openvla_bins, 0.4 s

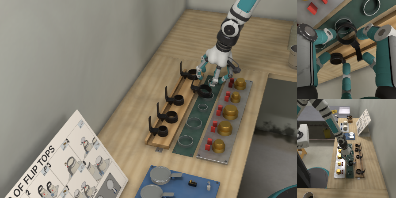R 248 -90 1650, -20 69 70, -91 -39 12, 69, tips 0 -42 146, 40 -13 146, 25 34 146, -25 35 146, -40 -13 146. Camera 1834, -4 -80 -60

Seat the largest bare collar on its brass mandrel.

127 132 132 128 128 128 109 128 129 128 128 128 128 128 127 128 129 127 128 129 129 128
